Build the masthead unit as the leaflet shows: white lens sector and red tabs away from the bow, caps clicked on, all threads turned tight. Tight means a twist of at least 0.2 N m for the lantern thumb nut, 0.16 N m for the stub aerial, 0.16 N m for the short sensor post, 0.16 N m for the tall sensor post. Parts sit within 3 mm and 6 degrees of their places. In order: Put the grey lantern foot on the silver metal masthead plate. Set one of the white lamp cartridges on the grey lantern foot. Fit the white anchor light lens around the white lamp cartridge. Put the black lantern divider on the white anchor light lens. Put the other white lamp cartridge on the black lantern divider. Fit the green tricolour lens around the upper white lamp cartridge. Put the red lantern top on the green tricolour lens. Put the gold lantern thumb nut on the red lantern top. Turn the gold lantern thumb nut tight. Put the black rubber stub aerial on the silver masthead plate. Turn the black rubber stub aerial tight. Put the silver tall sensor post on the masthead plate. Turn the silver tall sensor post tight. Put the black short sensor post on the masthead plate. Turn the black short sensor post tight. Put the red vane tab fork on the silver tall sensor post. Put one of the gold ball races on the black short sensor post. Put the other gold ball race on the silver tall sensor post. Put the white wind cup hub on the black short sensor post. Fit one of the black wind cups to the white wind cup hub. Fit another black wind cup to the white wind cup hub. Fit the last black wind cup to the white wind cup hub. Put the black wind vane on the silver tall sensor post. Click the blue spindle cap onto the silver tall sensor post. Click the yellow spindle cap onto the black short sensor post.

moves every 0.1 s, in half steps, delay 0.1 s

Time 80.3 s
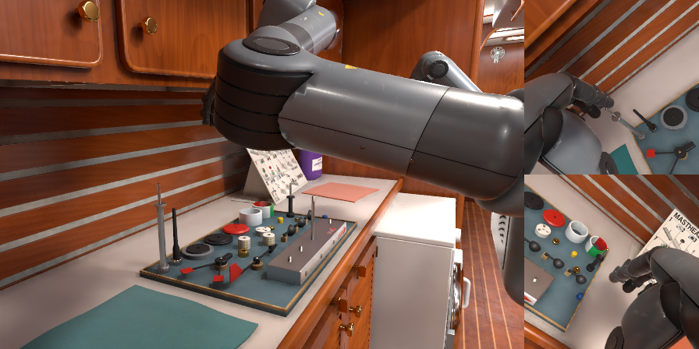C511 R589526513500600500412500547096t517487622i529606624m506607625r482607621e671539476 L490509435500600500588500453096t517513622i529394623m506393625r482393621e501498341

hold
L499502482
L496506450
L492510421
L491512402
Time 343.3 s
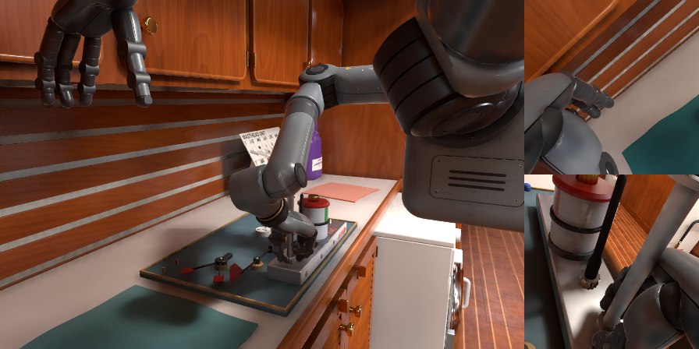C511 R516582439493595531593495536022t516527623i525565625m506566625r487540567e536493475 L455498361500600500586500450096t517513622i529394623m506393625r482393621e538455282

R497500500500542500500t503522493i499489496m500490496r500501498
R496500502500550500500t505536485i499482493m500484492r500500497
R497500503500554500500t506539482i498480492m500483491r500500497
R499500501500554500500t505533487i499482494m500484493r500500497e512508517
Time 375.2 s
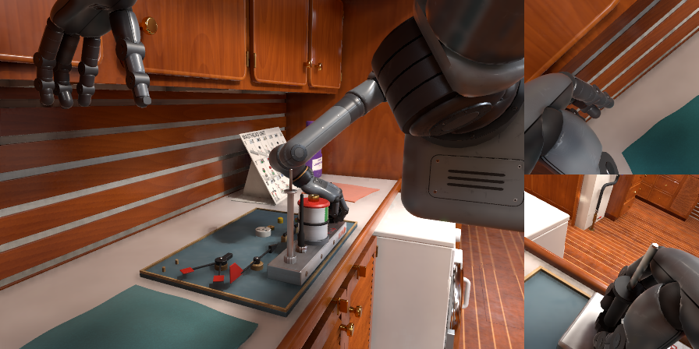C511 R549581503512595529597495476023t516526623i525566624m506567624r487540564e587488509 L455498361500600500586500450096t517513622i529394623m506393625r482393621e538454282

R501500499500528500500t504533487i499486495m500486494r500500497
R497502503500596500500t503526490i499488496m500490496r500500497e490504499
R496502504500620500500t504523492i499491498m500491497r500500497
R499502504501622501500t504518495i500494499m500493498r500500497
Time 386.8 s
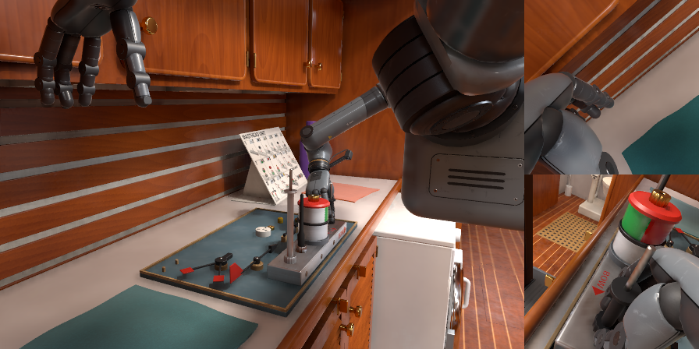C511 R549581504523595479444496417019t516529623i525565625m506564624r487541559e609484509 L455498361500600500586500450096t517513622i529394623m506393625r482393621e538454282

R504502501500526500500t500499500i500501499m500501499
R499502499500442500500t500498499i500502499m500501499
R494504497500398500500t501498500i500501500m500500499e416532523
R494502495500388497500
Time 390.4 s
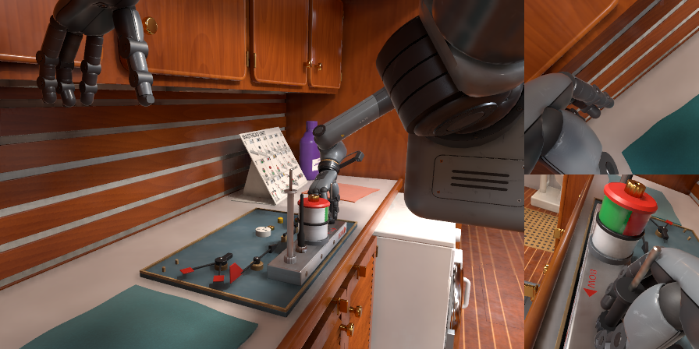C511 R550581503520595477438495422022t515528623i525566624m506567624r487540561e616482507 L456498360499600500586501450096t517513622i529394623m506393625r482393621e538455282

R493500496501380499500i500501500e406528513
R497498492501380499500i500499500e412520506
R501498490501378499500e426512500
R501498490501378499500m500499500
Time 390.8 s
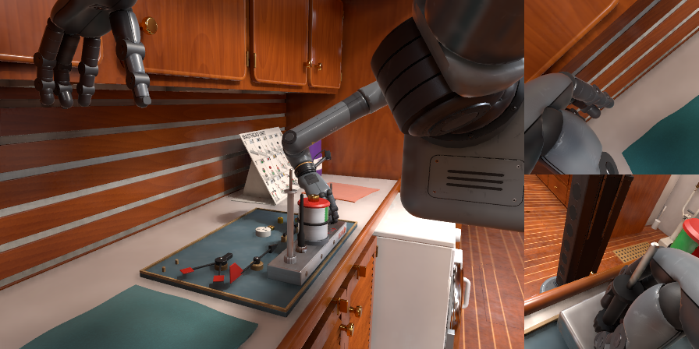C511 R549581503530595502521495402023t515527623i525567624m506566623r487540561e598488510 L455498361500600500586500450096t517513622i529394623m506393625r482393621e538455282

R500498494501376499500
R500500494503378497500
R503500494503378500500t502501500i500501500m500503501r500500506e486492498
R505498494503378500500t502508498i500497499m500499500r500500505
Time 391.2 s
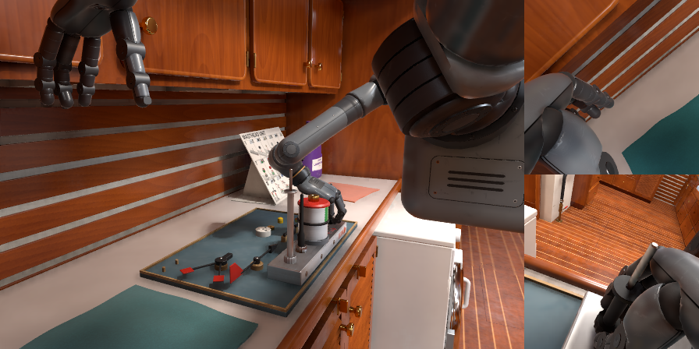C511 R549582503518595525589495455024t515526623i525567624m506566623r487540561e589490510 L455498361500600500586500450096t517513622i529394623m506393625r482393621e538455282

R504498496501430499500t503518495i499491498m500494498r500501501
R501500499500528500500t503527490i499486496m500488496r500500497
R497502503500596500500t504528489i499486496m500489496r500500497
R496502504500620500500t504527490m500491497r500500497e500502500
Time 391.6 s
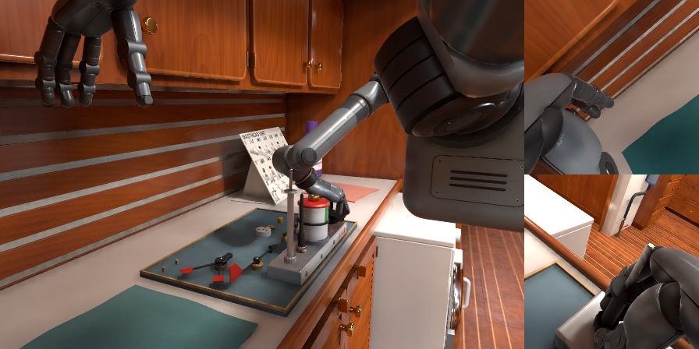C511 R549581503512595529597496474017t515530622i525564624m506564623r487540563e588489510 L456498360499600500586501450096t517513622i529394623m506393625r482393621e538455282

R497502506499624501500t504523492i499489497m500492497r500500497
R500502506500624503500t504519494i499491497m500494498
R503502506500624503500t503513496i499493498m500496498r500501497
R503502506499624501500t503509498i500496499m500498500e564490502
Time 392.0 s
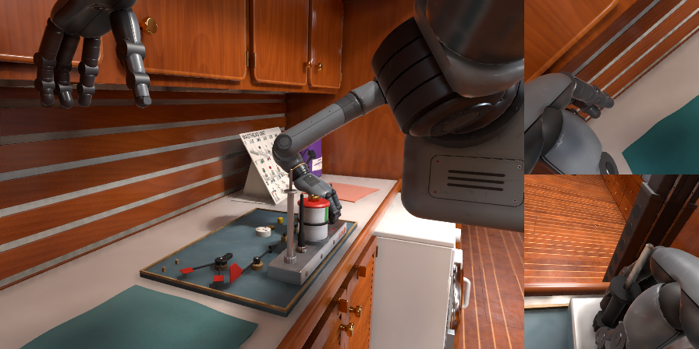C511 R549581503530595509540496408017t516531623i525564624m506564623r487540560e591489510 L455498361500600500586500450096t517513622i529394623m506393625r482393621e538455282

R504502504499622501500t503506499i500497500m500500501r500501498
R507502504499622501500t502505499i500498500m500501501r500501498
R509502503500624503500t501503500i500499500r500500499e594464484
R509502503500624503500t499501499i500500499m500499499r500500501
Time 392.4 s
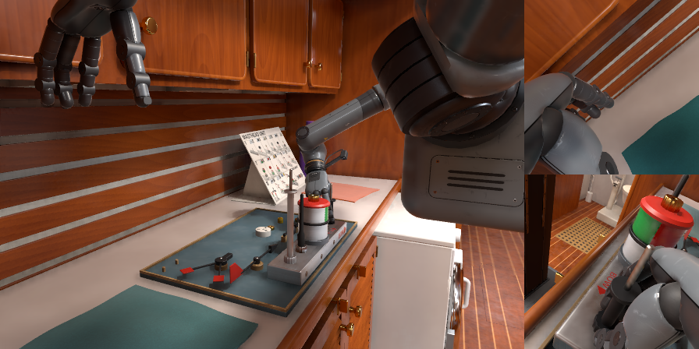C511 R549581504526595482454496411019t516529623i525565625m506565624r487542557e607486510 L455498361500600500586500450096t517513622i529394623m506393625r482393621e538455282

Rt500500499i500501500m500500499
R501502499499480501500t500499500i500501500m500501500
R494502497499414499500i500501500m500501499
R491502497500394497500t500499500e413532520
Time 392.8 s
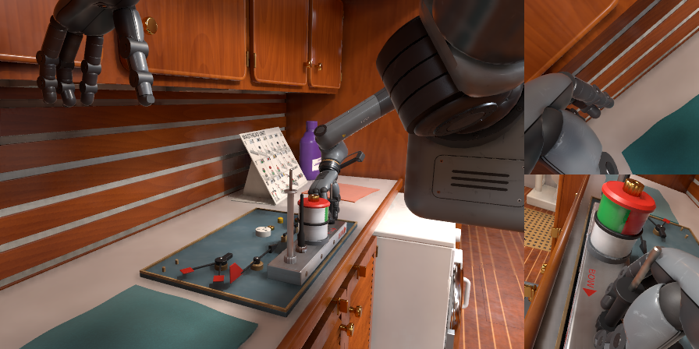C511 R550581503520595477436495424022t516528623i525566624m506567624r487542558e617482507 L456498360499600500586501450096t517513622i529394623m506393625r482393621e538455282

R493500496501390499500e410526514
R497498494501388499500m500499500e417520507
R500498492501390499500
R500498492501390499500
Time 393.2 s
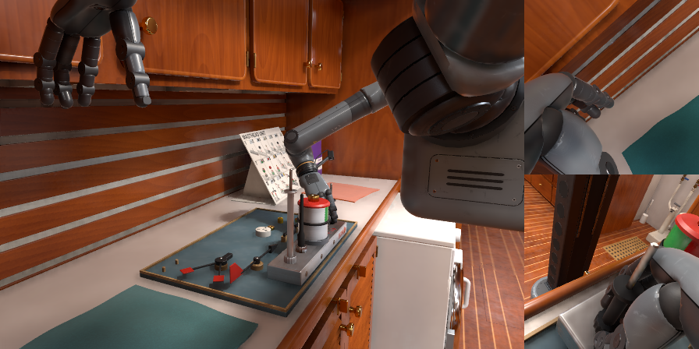C511 R549581504531595499511495401023t516527623i525567624m506566623r487542558e599488510 L455498361500600500586500450096t517513622i529394623m506393625r482393621e538454282

R498500493501388499500e452504496
R500500494501388499500
R503498494501390499500
R504498493503388500500
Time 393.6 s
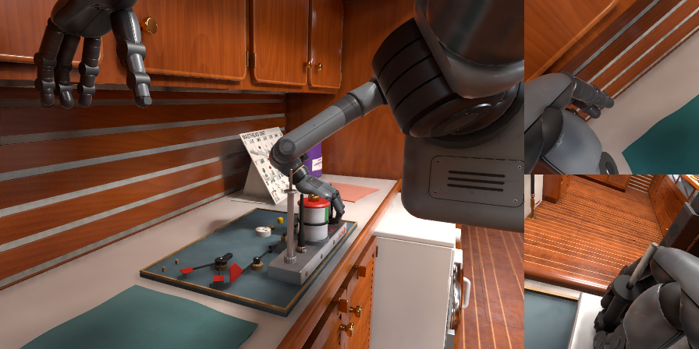C511 R549582503522595521580495440023t516527623i525567624m506566623r487542558e589490510 L455498361500600500586500450096t517513622i529394623m506393625r482393621e538455282

R504498493501412501500e496492499
R503500497500458500500
hold
hold
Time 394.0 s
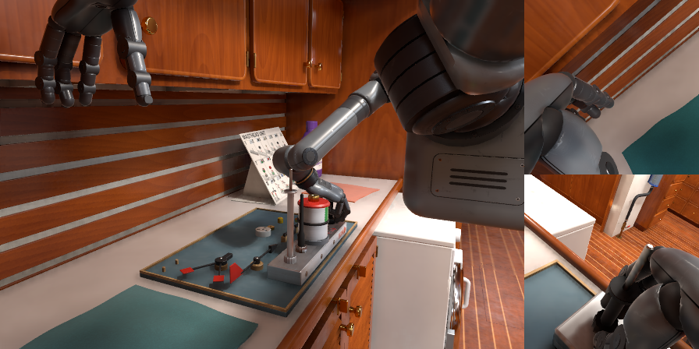C511 R549581503509595530599495486023t516527623i525567624m506566623r487542558e588488510 L456498360499600500586501450096t517513622i529394623m506393625r482393621e538454282

hold
hold
R501498501t501501501i500499501m500503502r500498509
R500498503501502499500t501503501i500497501
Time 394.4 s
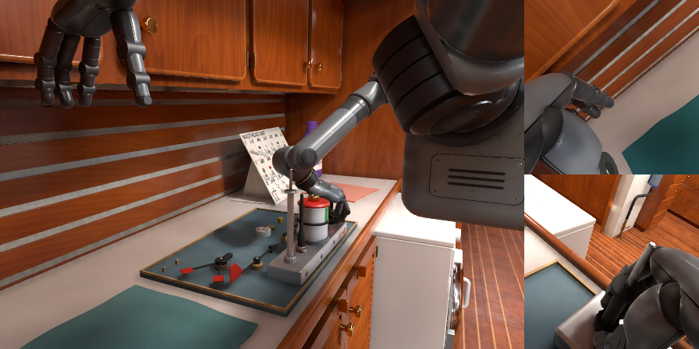C511 R549581503509595530599495486023t516527623i525567624m506566623r487542558e588489510 L455498361500600500586500450096t517513622i529394623m506393625r482393621e538454282

R500500503i500496500
R500500503500506500500t501506499i500496499m500497499
R501500501500524500500t503520493i499489496m500489496r500501498
R500500500501542501500t504532486i499484494m500484493r500500497
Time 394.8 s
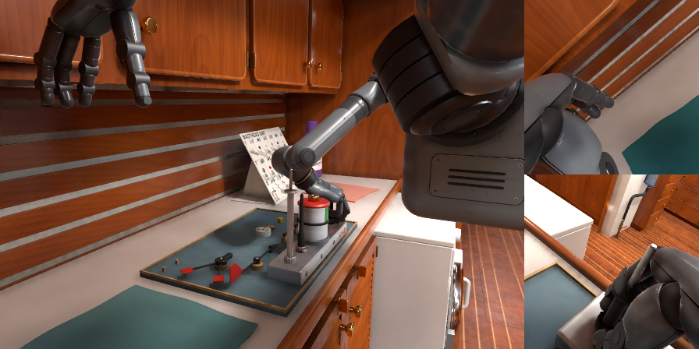C511 R549581503511595530598495481020t516529624i525564625m506567624r487540567e588489510 L455498361500600500586500450096t517513622i529394623m506393625r482393621e538454282

R499500501500552500500t504533486i499483494m500485494r500500497
R500500500499554501500t505535483i499482493m500484493r500500497
R500500500499552501500t505533484i499483493r500500497
R500500500500548500500t504527489i499487496m500487495r500500497
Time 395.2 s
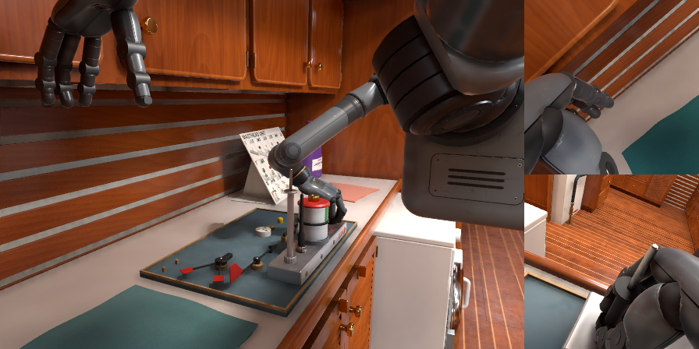C511 R549581504521595524584495447016t516531623i525562624m506565624r487540563e588490510 L455498361500600500586500450096t517513622i529394623m506393625r482393621e538454282

R500500497500532500500t505530487i499486495m500486494r500500497
R500500497t506533485i499484494m500484493
Rt506534484r500501497
Rt506532485i499485494
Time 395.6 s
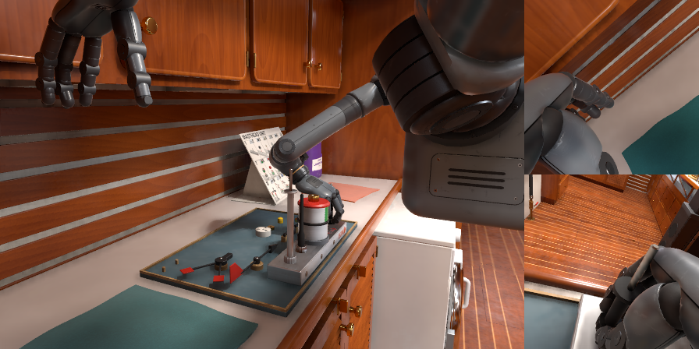C511 R549581504525595520573495432016t516531623i525562624m506565624r487540559e589490510 L455498361500600500586500450096t517513622i529394623m506393625r482393621e538454282

R500500497501504501500t505531486m500485493
R500500500501524501500i499486495r500501499
R500500503499544501500e510496501
R502500504499554501500t505528488i499487495m500487494r500501499
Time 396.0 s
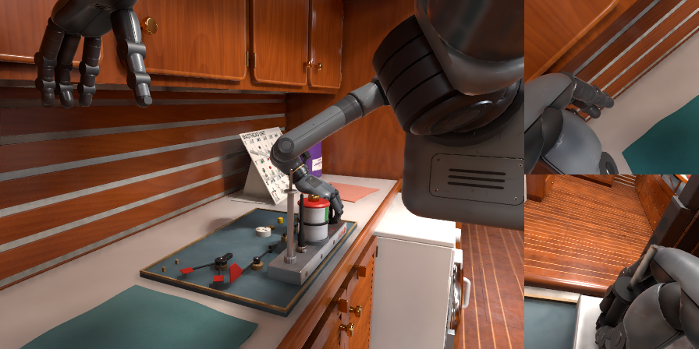C511 R549581504527595517564495423016t515531623i525562624m506565624r487542557e590490510 L455498361500600500586500450096t517513622i529394623m506393625r482393621e538454282

R500500503501554501500t504521492i499491497m500490496r500501499
R500500503501540501500
R500500503500526500500
R500500503500520500500t504522492i499489497m500489496
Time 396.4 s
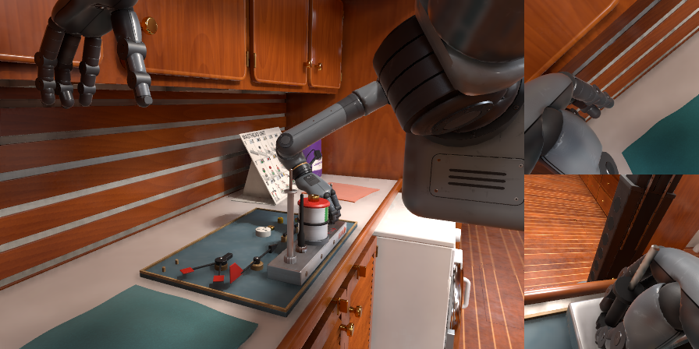C511 R550581504531595507535495406016t516531623i525563624m506566624r486543556e594490510 L456498361500600500586500450096t517513622i529394623m506393625r482393621e538454282

R500500503501518501500t505524491i499488496m500488495
R501500501501518501500t505526489i499487495m500486494
R501500501500520500500t505530487i499485494m500484493
R500500503500534500500t506534484i499483494m500483492
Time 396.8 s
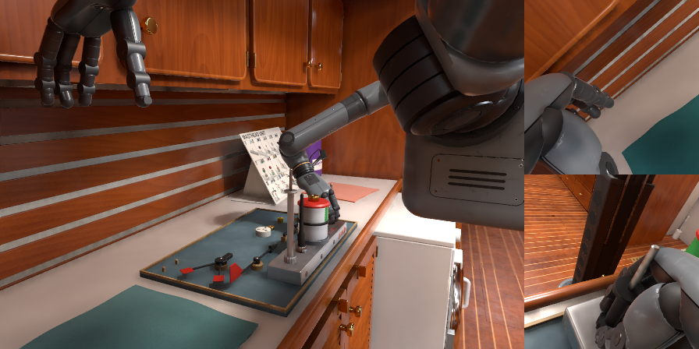C511 R550581504532595502521495402016t516531622i525563624m506566624r486543556e596489510 L455498360500600500586500450096t517513622i529394623m506393625r482393621e538454282

R500500503501544501500t506535483i499483494m500482492e525488499
R500500503500530503500t506533485i499484494m500483492
Rm500482492
R499500501500502500500t507534483i499483493
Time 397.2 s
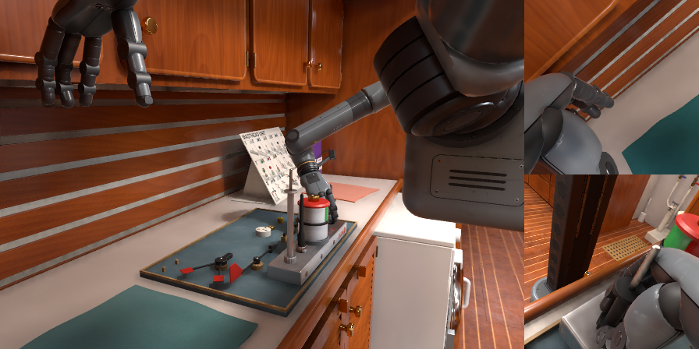C511 R550581504531595495499495400016t515532622i525562624m506566624r486543556e600488510 L456498361500600500586501450096t517513622i529394623m506393625r482393621e538454282

hold
Rt507533485i499484494
R500500500501504501500
R501502501501524501500
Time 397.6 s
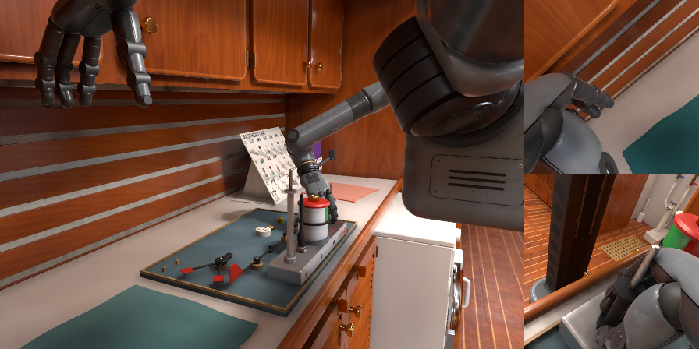C511 R550581504531595494498495400015t516532622i525562624m506566624r486543556e600488510 L455498361500600500586500450096t517513622i529394623m506393625r482393621e538454282

R504502501501544501500t506532485i499485495m500483492
R504502501501552501500t506531486i499486495
R504502501500552500500
R504502501500552500500
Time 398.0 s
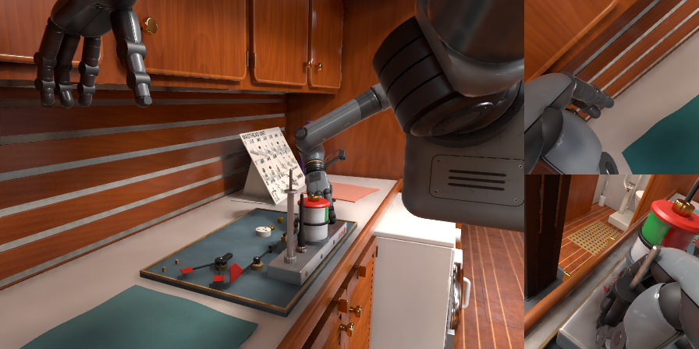C511 R550581504528595486468495405016t516532622i525562624m506566624r486543556e606487510 L455498360500600500586500450096t517513622i529394623m506393625r482393621e538454282

R503502503500552500500t506530487m500484493
R504500501501552501500
R504500501501550501500
R503502503500532500500
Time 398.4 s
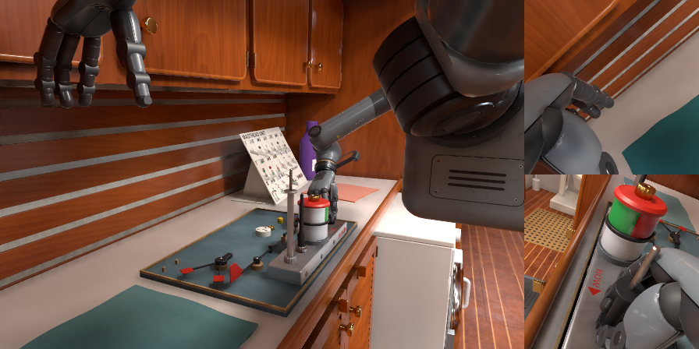C511 R550581504520595476435495424015t516532622i525562624m506566624r486543556e615484508 L455498360500600500586500450096t517513622i529394623m506393625r482393621e538454282

Rt506529487i499487495
Rm500483492
hold
Rt505523491i499490497m500486494
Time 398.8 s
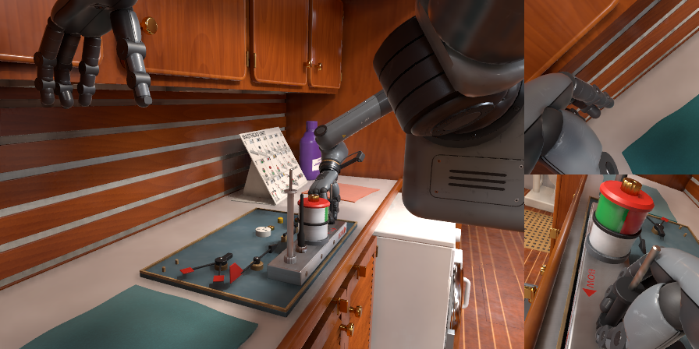C511 R550581504518595474428495431015t516532622i525562624m506566624r486543556e618482507 L455498360500600500586500450096t517513622i529394623m506393625r482393621e538454282

R499502501t501508498i500497499m500495498
R497500500503490500500t500499500i500501500m500501500
R496500499503458500500t500499500i500501500m500501500e459508511
R496502499500426500500t500499500i500501500m500502500
R494502497499408499500t500499500i500501500m500502500
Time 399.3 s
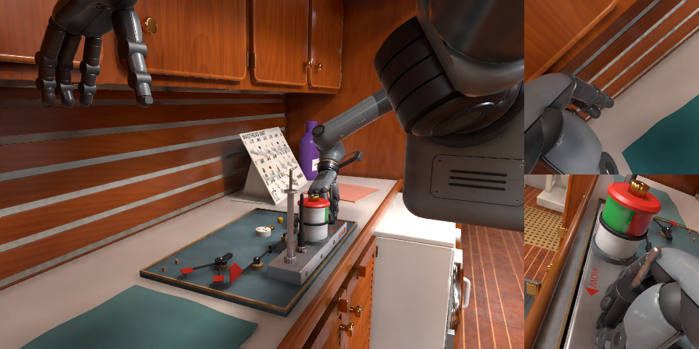C511 R550581504521595478438495422020t516530623i525564624m506568624r486543556e615483508 L456498361499600500586501450096t517513622i529394623m506393625r482393621e538454282

R496502496500400497500t500494500i500505500m500505500r500499502
R496500496501396499500t500493500i501506500m500504500r500499505e424518505
R498498493501398499500t501494500i501506500m500501500r500499505
R500498492501398499500t501498500i500502500r500499505
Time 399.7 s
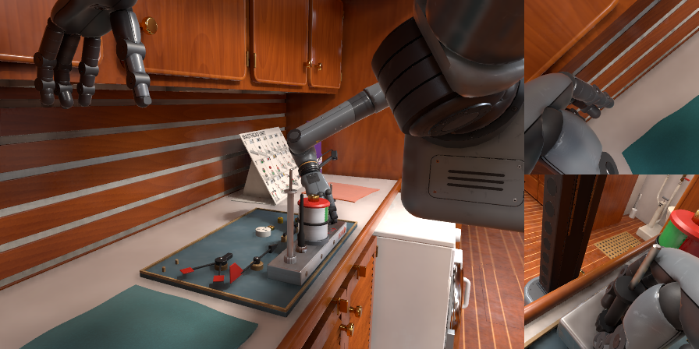C511 R550581504530595496503495400030t516524623i526569624m506572624r487542558e599488510 L455498361500600500586500450096t517513622i529394623m506393625r482393621e538455282

R501500493501396499500r500499505
R500500494500398497500r500499505e460500496
R501500496501398496500t500502500m500498500
R503500494501398499500t500503500
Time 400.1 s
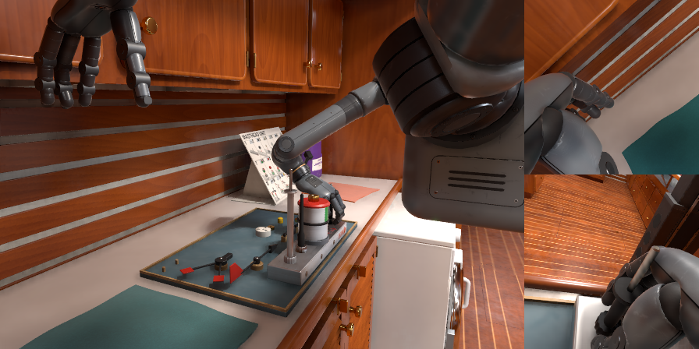C511 R549581503525595518570495429032t517522623i526571624m506571624r487541565e590490510 L455498361500600500586500450096t517513622i529394623m506393625r482393621e538455282

R503500494501404499500t501513497i500495499m500494498r500500498
R503498497501440499500t500500501i500501500m500499500r500500501
R503500497500476500500t501508499i500496500m500495499r500500499
Rt501507499r500500497
